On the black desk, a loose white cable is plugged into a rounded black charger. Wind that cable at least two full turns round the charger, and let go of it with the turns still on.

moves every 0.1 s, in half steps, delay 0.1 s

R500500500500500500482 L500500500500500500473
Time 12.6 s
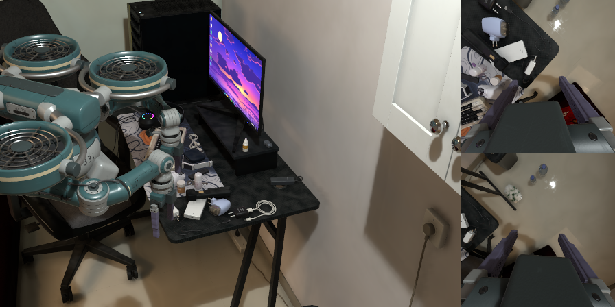C532 R457796612500600500464500407080e418740573 L456801683500600500464500407080e424743729

R500502510506502500500 L514502502500496496500
R501506524518508499500 L534508505500488492500
R501508540532514499500 L562514510501476484500
R502506554544522497500 L588518515501466476500
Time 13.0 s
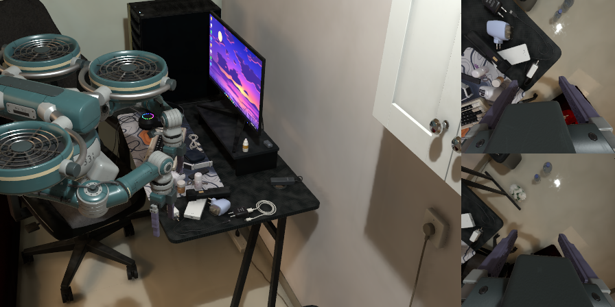C532 R457797616501599511460510409073e417742571 L462802684505600500472502404074e424746728

R504498564552526500500 L605520519501462472500
R506490564554528502500 L609520520501460470500
R508480556554530502500 L611520520501460470500
R508474550554532504500 L609520522501460470500
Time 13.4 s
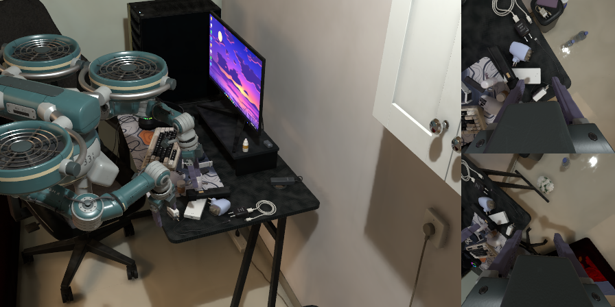C532 R458795628506589545444540428062e413750566 L483806688523597505499505400053e428754722

R511466544554532506500 L609524522501460470500
R515460539552532506500 L607526522501460468500
R517454529552534508500 L605534521501460470500
R519450519550534510500 L597544521501464472500
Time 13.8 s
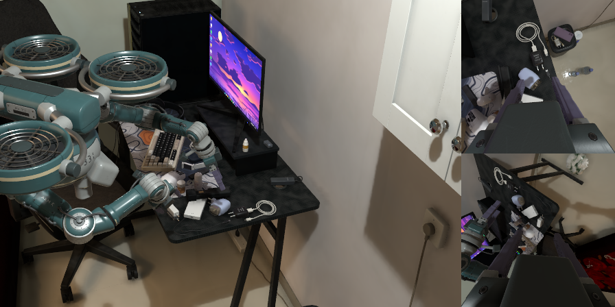C532 R461788636516569571428557460062e407758561 L504812693538591514527503404053e433761713

R520448511550534510500 L576562516501472478500
R522446505550534510500 L544582509503484484500
R524444495550536512500 L518586505
R527444485548534514500 L504572500
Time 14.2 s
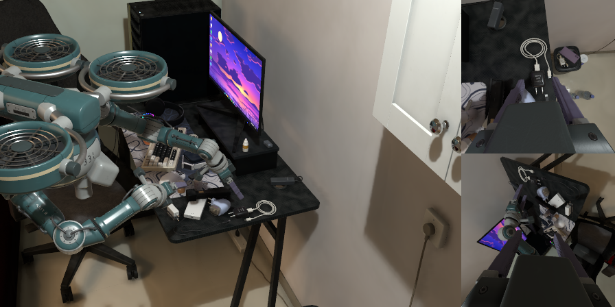C532 R465777637530544585419558499062e401765558 L514826695545587520540500408053e436767703

R523456485538526511500 L502546500
R510478490520514505500 L500522500
hold
R500500502
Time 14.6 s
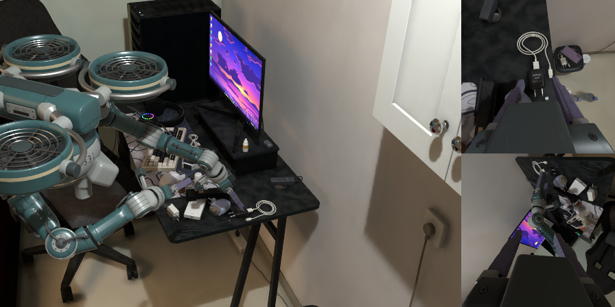C532 R468771635539531587417553519062e397768557 L514832695546587520540500408053e435769701

hold
L500504500
L500520500500498500500
L498540498
L498558498
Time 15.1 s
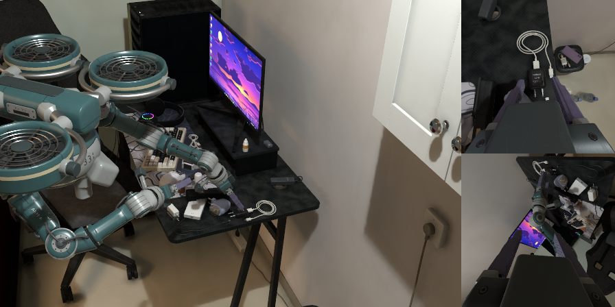C532 R468771635539531587417553518062e398768557 L514836695546587520540500408053e436770699

L498564498
L498552500
L500530500
L500512500
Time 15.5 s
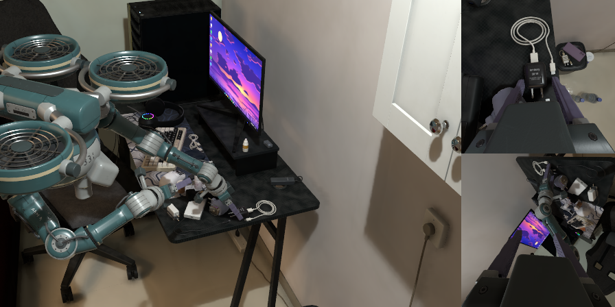C532 R468771635539531587417553518062e398768557 L514846695546587520540500408053e437771692

hold
L500500500
L500500502500500500460
L500500502500500500460
L500500500500500500460
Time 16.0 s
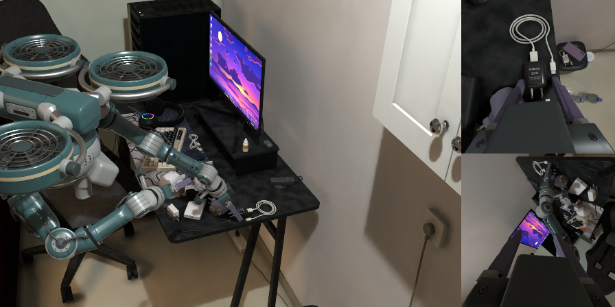C532 R468771635539531587417553518062e398768557 L514847695546587520540500408053e437771692

hold
L500500500500500500460
L500500500500500500460
L500500500500500500490
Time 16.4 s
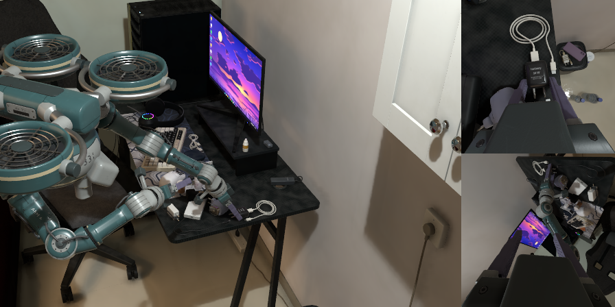C532 R468771635539531587417553518062e398768557 L514847695546587520540500408041e437771692

L500500500500500500490
L500500500500500500490
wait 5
R500496500 L500496500
R500488500e500492504 L500488500e502486502
R500478500e500482504 L500478500e502476502
R500470500e500470504 L502468500e502466498
R500466500e500462500 L500464500e500462498
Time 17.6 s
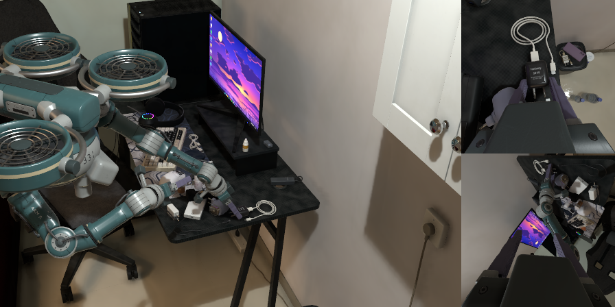C532 R468768635539531587417553518062e398765558 L514844695546587520540500408041e437767692

R500456500e500456500 L500456500e500456500
R500450500e502452500 L500450500e498454506
R500442500e504450498 L500442500e496454512
R500446500e502452498 L500448500e498456508
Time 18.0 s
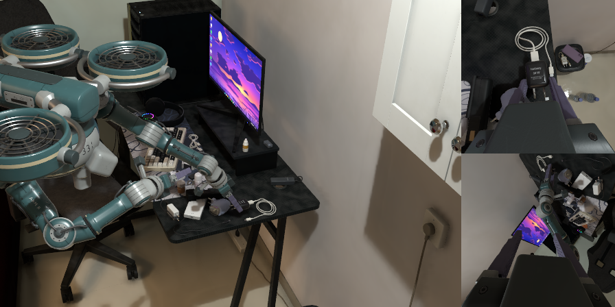C532 R468757635539531587417553518062e398755558 L514833695546587520540500408041e437758693

R500454500e502456500 L500454500e498458502
R500460500e500458502 L500458500e500458500
R500458500e500456500 L500456500e498456500
R500456500e500454500 L500454500e500456502
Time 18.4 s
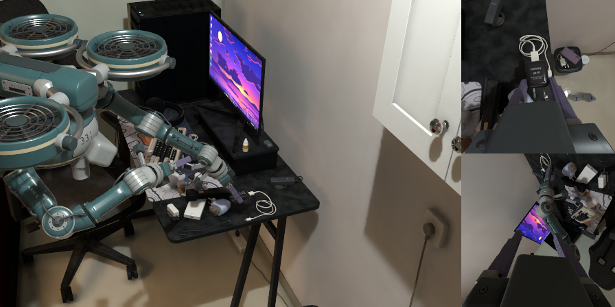C532 R468749635539531587417553518062e398747558 L514825695546587520540500408041e437750694

R500456500e500456500 L500458500e500456500
R500458500e500458502 L500460500e500456498
R500456500e500456502 L500456500e500456500
R500456500e500456500 L500454500e498456500
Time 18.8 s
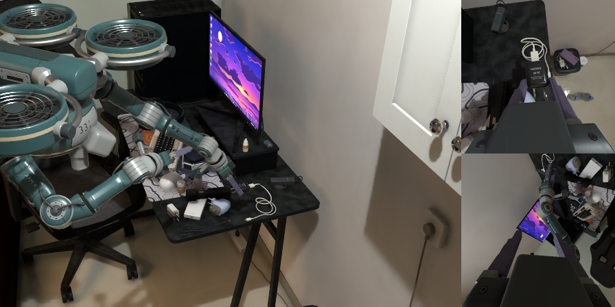C532 R468741635539531587417553518062e398738558 L514817695546587520540500408041e437741694

R500456500e500454500 L500456502e500456500
R500458500e500456500 L500458500e500456498
R500456500e500456500 L500454500e500456502
R500456500e500456500 L500454500e500456502
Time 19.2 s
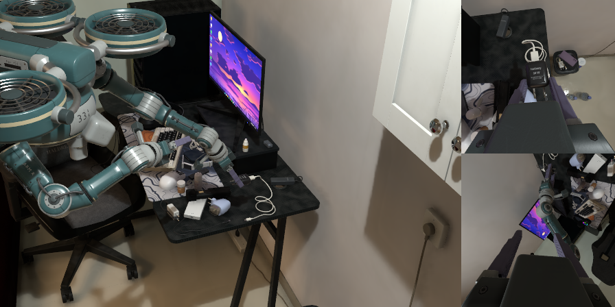C532 R468732635539531587417553518062e398729557 L514808695546587520540500408041e437732694

R500454500e500454500 L500456502e500454500
R500454500e500454500 L500456500e500454500
R500456500e500454502 L500454498e500454500
R500456500e500454502 L500452500e500456500
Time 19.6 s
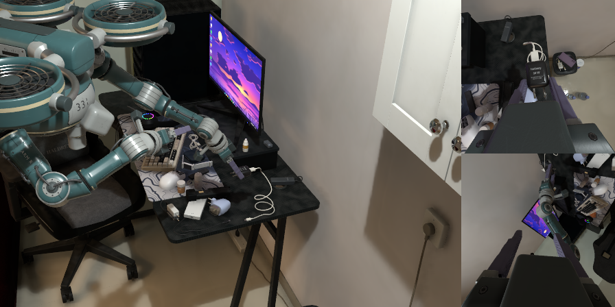C532 R468723635539531587417553518062e398720557 L514798695546587520540500408041e437723694

R500454500e500454500 L500454500e500454500
R500454500e500454500 L500456500e500454498
R500456500e500456500 L500458500e500456498
R500458500e500456502 L500456500e500456500
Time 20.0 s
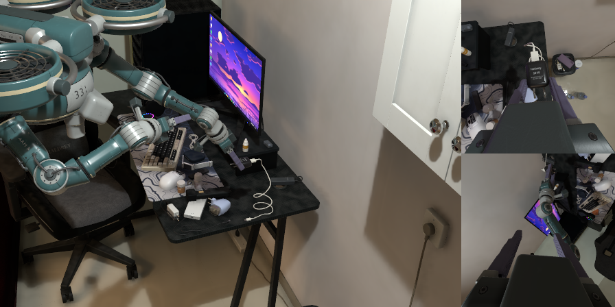C532 R468714635539531587417553518062e398711558 L514789695546587520540500408041e437714694

R500452500e502454500 L500452500e500454502
R500454500e500454500 L500454500e500454500
R500456500e500454500 L500456500e500456498
R500456500e500454500 L500454500e500454500
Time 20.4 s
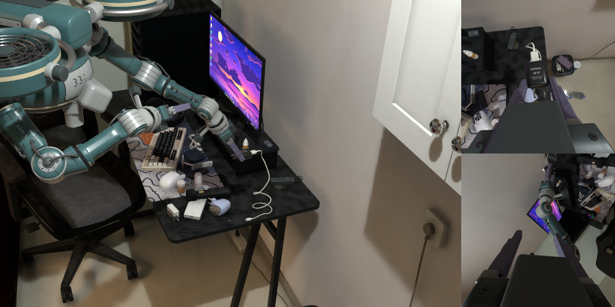C532 R468705635539531587417553518062e398702557 L514780695546587520540500408041e437705694

R500454500e502454500 L500452500e500454502
R500454500e502454500 L500454500e500454500
R500458500e500456502 L500458500e500456498
R500462500e498458502 L502462500e502454494
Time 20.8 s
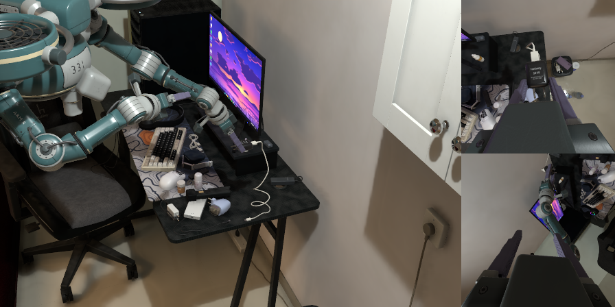C532 R468696635539531587417553518062e398693557 L514771695546587520540500408041e437696694

R500470500e498462504 L502468500e504458490
R500476500e498472502 L500478500e502470492
R500486500e500484502 L500486500e500484496
R500494500
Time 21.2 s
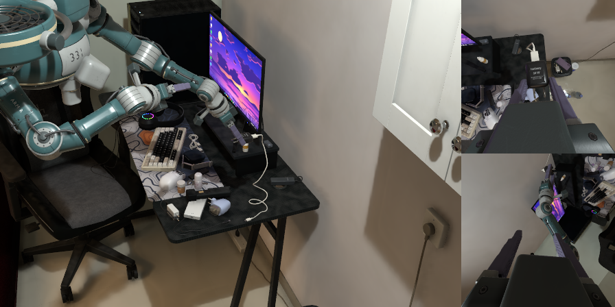C532 R468690635539531587417553518062e397687558 L514766695546587520540500408041e437689692

hold
hold
hold
Re502490492
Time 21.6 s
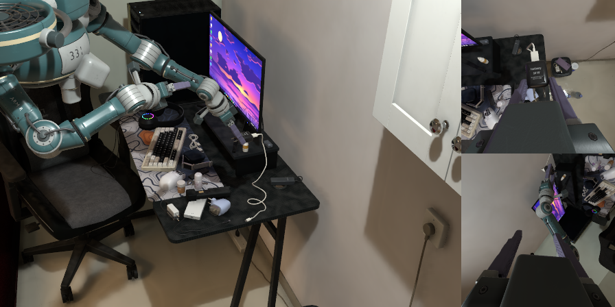C532 R468690635539531587417553518062e397687558 L514765695546587520540500408041e437689692

Re507476478
Re509466470
Re509462470
Re509462474
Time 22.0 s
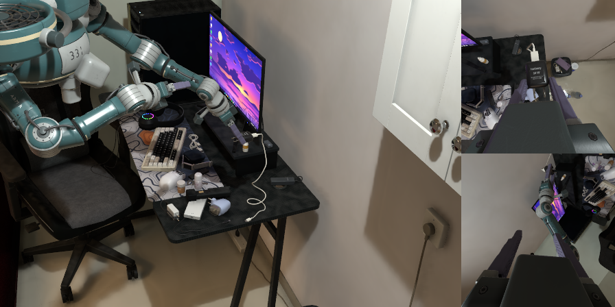C532 R468690635539531587417553518062e399681553 L514765695546587520540500408041e437689692

R504490494506504502500e503470476 L500496498500502498500
R515472480524516509500e489492478 L502486498504506494500
R523454465540528513500 L502474496508512488500
R528448453548534516500 L504462490511520482500
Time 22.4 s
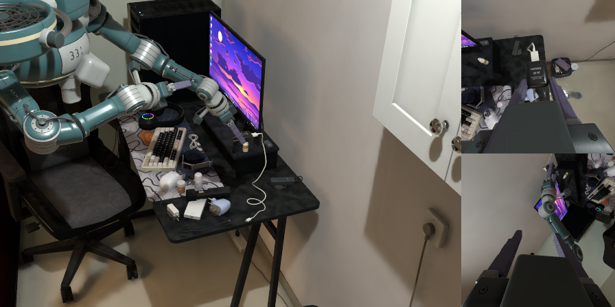C532 R470686633544524587417548529062e397679549 L514764695548585521538501407041e435690696

R528448445548536516500 L504452488513526478500
R528454437548536516500 L504448486515528478500
R526460429546536515500 L504448486515528478500
R525466421546538515500 L504448486515526476500
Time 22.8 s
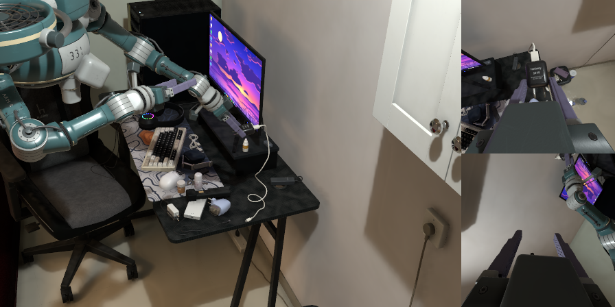C532 R475677621563503577424524561062e390681544 L515754692563575518522506403041e429691705

R518472431551530524500 L504448486515526476500
R507480460567514544500 L505448484517528477500
R500490490580498563500 L505448484515528476500
R498496502586490571500 L503448484515528476500
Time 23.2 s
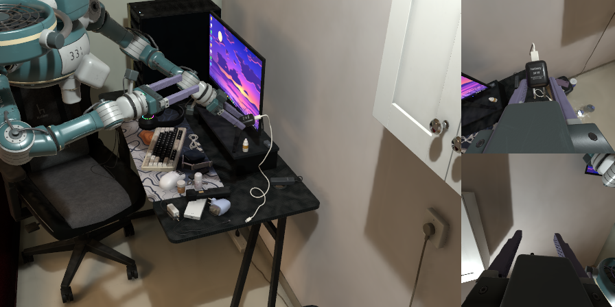C532 R478671610576492565436471571062e387678540 L516743689578561512503515401041e425689712

R498500502588488573500 L503446484515526476500
R500500502586490573500 L502448486515526476500
R500500500586490575500 L503446484515526476500e491476528
R500500500586490575500 L503446484515528476500e491476526
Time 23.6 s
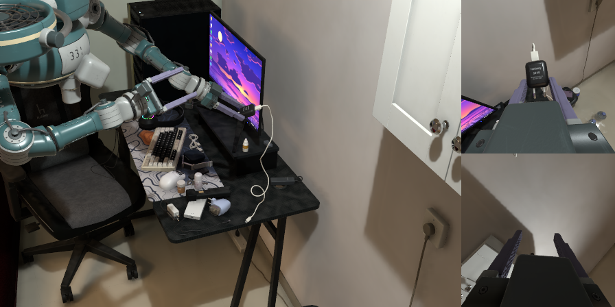C532 R478671610575491565458417537062e387678540 L516734686587549503490525404041e422685717

R500500500588490575500 L503446482517528477500e491478524
R500500500588490575500 L501448482517528479500
R500500500586490575500 L501446482515526476500
R500500500586490575500 L501446482515526476500
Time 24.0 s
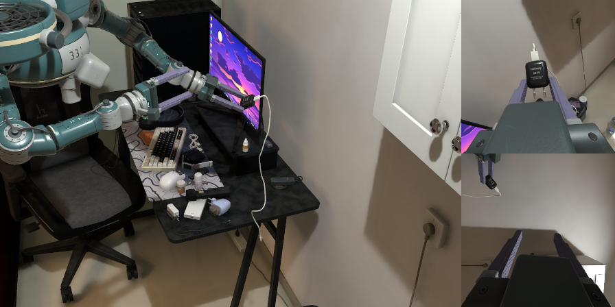C532 R478671610575491566508403478062e387678540 L516723683593535490476538411041e420681722

R500500500586490573500 L499450482515526476500
R500500500586492573500 L499448482515528476500
R500500500586490575500 L497448482515528476500
R500500500586490575500 L497448480515528476500
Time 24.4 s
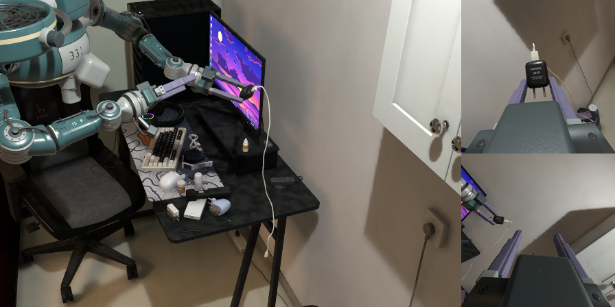C532 R478671610575491565551446433062e387678540 L516713679595522476468551420041e418678725

R500500500586490575500 L497448476515528476500
R500500500586490573500 L497448474515528476500
R500498500584490571500 L497450474513526476500e484518495
R500500500578492567500 L497458480513522478500
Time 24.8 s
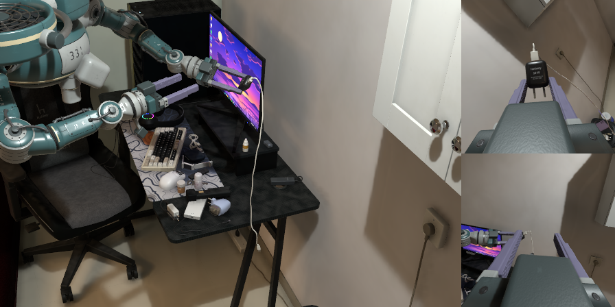C532 R478671610575491566566521428062e387677540 L515702674591511459463564433041e415679726

R500500500570492560500 L497464482513520482500e504494502
R500500500570492560500 L495464478515522480500e526456515
R500498500578492567500 L493456470515526476500
R500500500584490573500 L491454466515528476500
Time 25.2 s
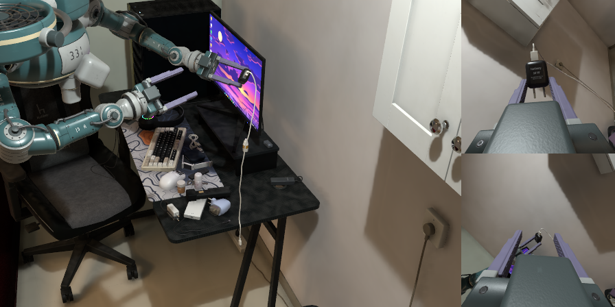C532 R478671610575491565546577457062e387677540 L514695670585503447463575446041e418674727

R500500500588490575500 L491456466515528478500
R502500500588490575500 L491458464515528478500
R500500502586490573500 L489460460515528476500
R500500500584490573500 L489462456515528476500
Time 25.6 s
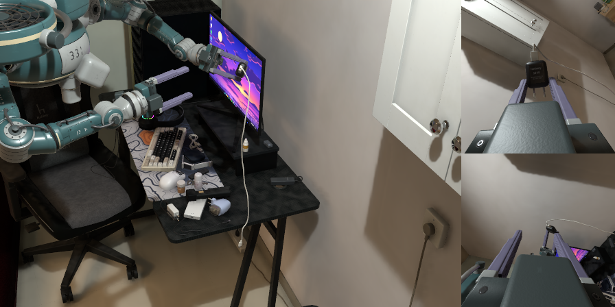C532 R478671611575491565499599514062e388676539 L513686663573497432466586461041e424666727

R500500498586490573500 L488464452515528476500
R500500500586490573500 L488470448515528478500
R500500500586490573500 L486474442515526478500e533488481
R502500498586492575500 L486474436515526476500e537486477
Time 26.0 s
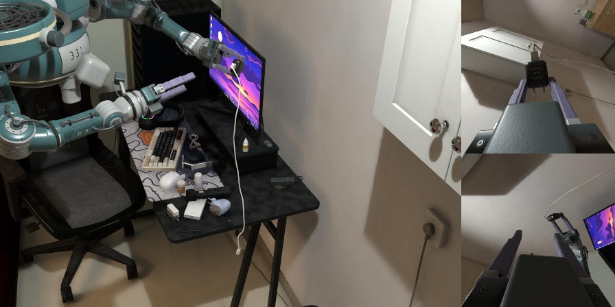C532 R478671610575491565453563562062e389672538 L510680653558495419474594476041e429665724

R504502496586494575500 L486474432515526476500e537488473
R504504496588494575500 L484478427517528477500e539488469
R502502498586492573500 L484478429517528479500e541476467
R500500498588492573500e488538514 L484476429515528476500e545468465
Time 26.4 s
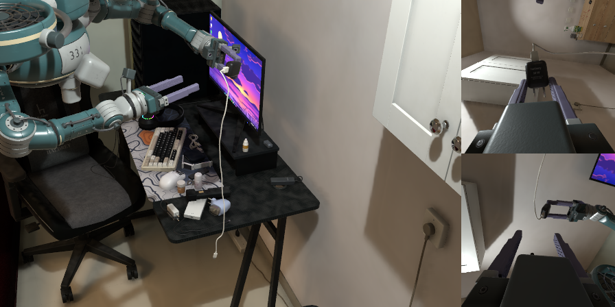C532 R479672610576492564435489576062e388674538 L508675639541496409487599490041e437661719

R500500500588490573500 L486476432515526476500e541464459
R498500502588490573500 L486480440513524480500e537466459
R500500500586492571500 L490484450511520484500e527474465
R500500500588492573500 L491488462508514488500e521478473
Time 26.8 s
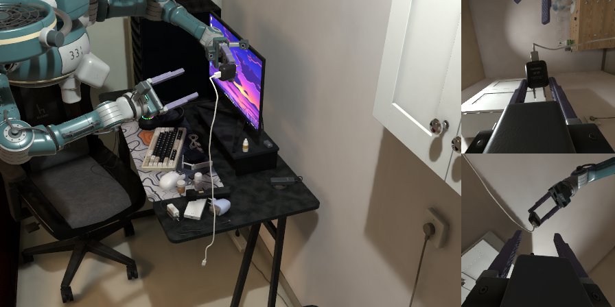C532 R478672610576492565455422543062e387678540 L505671626524501403500600501041e445655711

R500500500586492573500 L495492472506510490500e515484478
R500500500562494552500 L496494486504506494500
R500500500531496527500
L500500498
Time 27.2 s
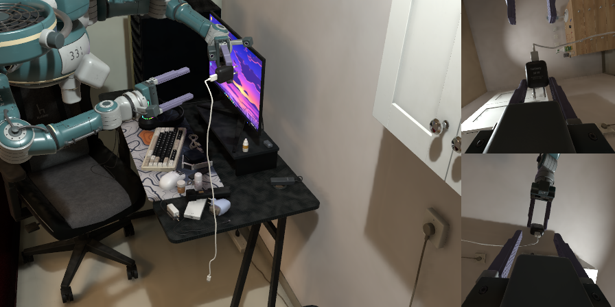C532 R478672610576492564493400496062e387678540 L504670621518504402507600505041e447653708

R500500500500500500500
hold
hold
hold
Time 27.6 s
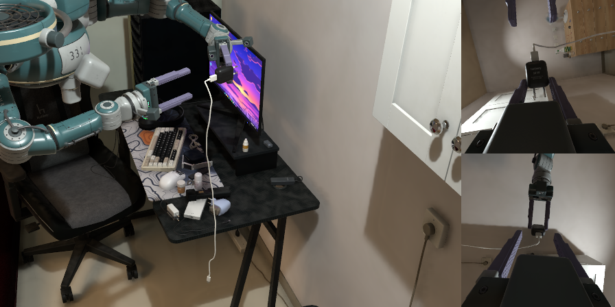C532 R478672610576492564494400495062e387678540 L504670621518504402506600505041e447653708

hold
hold
hold
hold
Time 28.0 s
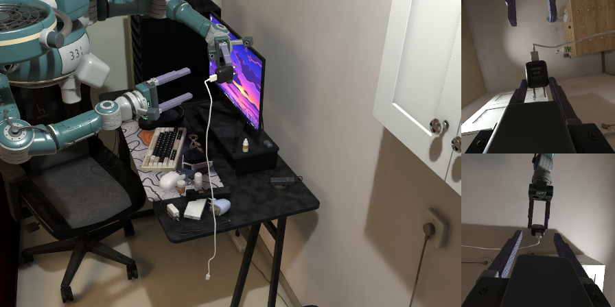C532 R478672610576492564494400495062e387678540 L504670621518504402506600505041e447653708

hold
hold
hold
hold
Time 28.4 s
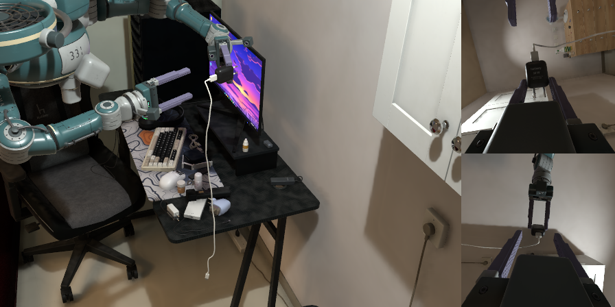C532 R478672610576492564494400495062e387678540 L504670621518504402506600505041e447653708

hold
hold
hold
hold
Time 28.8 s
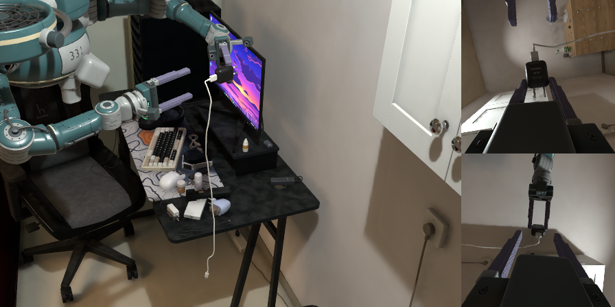C532 R478672610576492564494400495062e387678540 L504670621518504402506600505041e447653708

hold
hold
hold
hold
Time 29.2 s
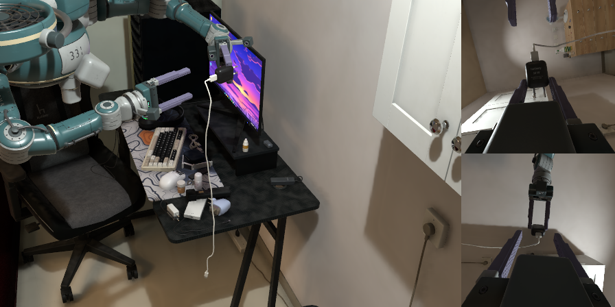C532 R478672610576492564494400495062e387678540 L504670621518504402506600505041e447653708

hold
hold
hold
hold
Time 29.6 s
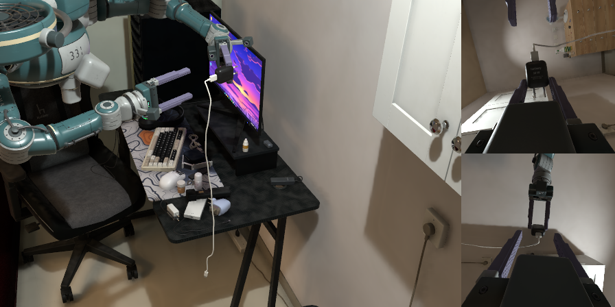C532 R478672610576492564494400495062e387678540 L504670621518504402506600505041e447653708

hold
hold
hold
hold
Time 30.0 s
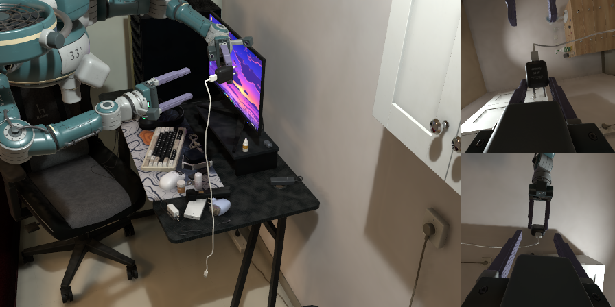C532 R478672610576492564494400495062e387678540 L504670621518504402506600505041e447653708

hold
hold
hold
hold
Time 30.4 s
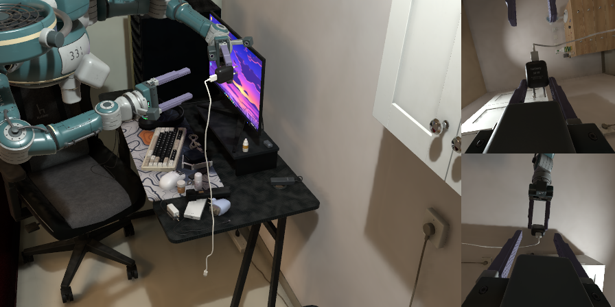C532 R478672610576492564494400495062e387678540 L504670621518504402506600505041e447653708

L498500498
L484500487
L467502475e498494508
L449504458e496488510
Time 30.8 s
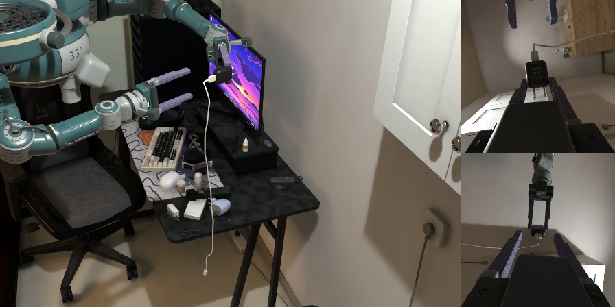C532 R478672610576492564494400495062e387678540 L501670619518504402506600505041e446653709

L440506452e498490506
L429508460e494496512
L427506474e487502520
L440506492e483500525
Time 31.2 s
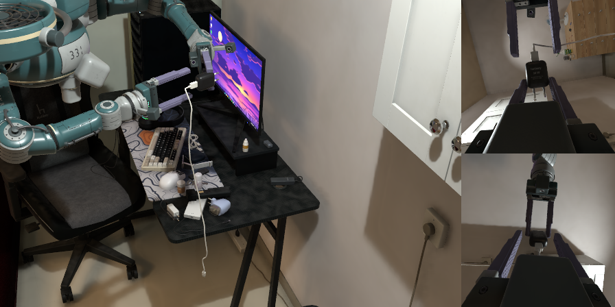C532 R478672610576492564494400495062e387678540 L488671611518504402506600505041e445651712

L460502507
L480500509
hold
hold
